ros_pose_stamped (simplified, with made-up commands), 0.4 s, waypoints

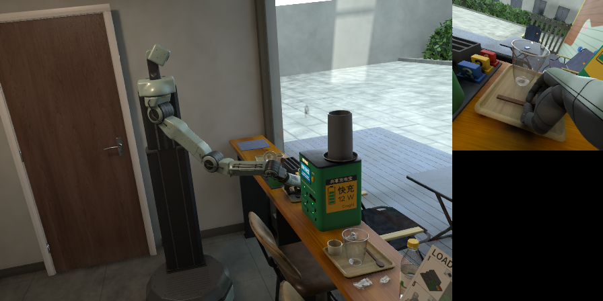R 415 642 9, -35 8 -93, 13 99 3, 0, tips 22 44 129, 25 68 131, 8 52 82, -13 49 73. Base. Camera 2154 24 881, -94 14 -31, 18 98 -11
pose: {position: {x: 0.4148, y: 0.6420, z: 0.0090}, orientation: {x: -0.062, y: -0.981, z: -0.027, w: 0.180}}
gripper: {position: 0.0000}
thumb: {thumb_x: 0.0222, thumb_y: 0.0441, thumb_z: 0.1288}
index: {index_x: 0.0246, index_y: 0.0677, index_z: 0.1315}
middle: {middle_x: 0.0079, middle_y: 0.0520, middle_z: 0.0823}
ring: {ring_x: -0.0134, ring_y: 0.0486, ring_z: 0.0733}
base: {forward: 0.0000, left: 0.0000, turn_left: 0.000}

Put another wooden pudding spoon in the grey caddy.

pose: {position: {x: 0.4272, y: 0.6451, z: 0.0418}, orientation: {x: -0.062, y: -0.982, z: -0.028, w: 0.173}}
thumb: {thumb_x: 0.0222, thumb_y: 0.0465, thumb_z: 0.1278}
index: {index_x: 0.0246, index_y: 0.0645, index_z: 0.1294}
middle: {middle_x: 0.0080, middle_y: 0.0531, middle_z: 0.0790}
ring: {ring_x: -0.0134, ring_y: 0.0502, ring_z: 0.0707}
